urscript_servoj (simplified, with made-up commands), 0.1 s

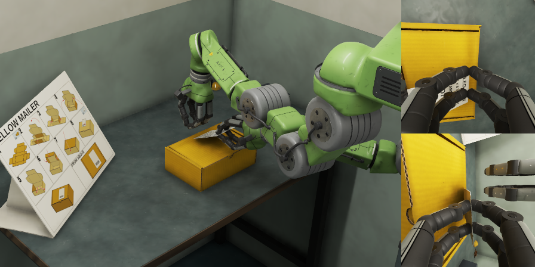R joints -29 -40 71 69 -23 -43 51, 588 -11 928, 92 13 -37, 37 -1 93, 0, tips 18 -2 145, 18 8 146, -18 9 145, -18 -1 143. L joints -16 37 52 14 37 -118 -125, 669 37 949, 14 0 -99, 99 -1 14, 0, tips 19 7 145, 18 -6 146, -18 -8 146, -18 5 146. Torso joints 676. Base. Camera -514 1202 1876, 61 -61 -50, -70 -72 3
right: servoj([-0.5107, -0.7025, 1.2340, 1.2039, -0.3952, -0.7563, 0.8872])
right: rq_move(255)
right: set_thumb([0.018, -0.002, 0.145])
right: set_index([0.018, 0.008, 0.146])
right: set_middle([-0.018, 0.009, 0.145])
right: set_ring([-0.018, -0.001, 0.143])
left: servoj([-0.2839, 0.6475, 0.9129, 0.2484, 0.6543, -2.0599, -2.1835])
left: rq_move(255)
left: set_thumb([0.019, 0.007, 0.145])
left: set_index([0.018, -0.006, 0.146])
left: set_middle([-0.018, -0.008, 0.146])
left: set_ring([-0.018, 0.005, 0.146])
set_torso([0.676])
set_base([0.000, 0.000, 0.0000])

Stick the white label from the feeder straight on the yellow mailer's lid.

right: servoj([-0.5213, -0.7081, 1.1993, 1.2116, -0.4384, -0.7348, 0.9254])
right: set_thumb([0.018, 0.018, 0.133])
right: set_index([0.018, -0.029, 0.120])
right: set_middle([-0.018, -0.025, 0.123])
right: set_ring([-0.018, 0.025, 0.125])
left: servoj([-0.3336, 0.7070, 0.8416, 0.2339, 0.6256, -2.0178, -2.1571])
left: set_thumb([0.019, 0.005, 0.144])
left: set_index([0.018, -0.001, 0.145])
left: set_middle([-0.018, -0.004, 0.144])
left: set_ring([-0.018, 0.002, 0.144])
